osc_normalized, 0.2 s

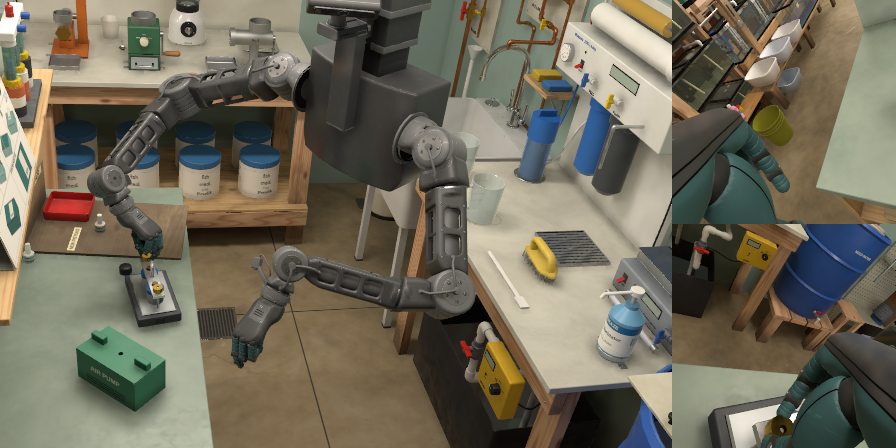R 435 -317 108, -1 -1 -100, -38 93 -1, 8, tips 18 31 124, 16 64 125, 6 45 62, -10 43 56. L 553 201 188, 1 1 -100, -98 -18 -1, 16, tips 15 -25 124, 15 -69 126, 7 -43 74, -10 -40 66. Base. Camera 1422 1079 1342, -66 -52 -54, -68 73 12

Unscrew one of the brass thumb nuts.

[-0.002, -0.004, -0.002, 0.000, -0.001, 0.621, 1.00, 0.000, 0.000, 0.000, 0.000, 0.000, 0.000, 0.000, 0.000, 0.000, 0.000, 0.000, 0.000, 0.000, 0.000, 0.000, 0.000, 0.000, 0.000, 0.68, 0.000, 0.000, 0.000, 0.000, 0.000, 0.000, 0.000, 0.000, 0.000, 0.000, 0.000, 0.000, 0.000, 0.000, 0.000]
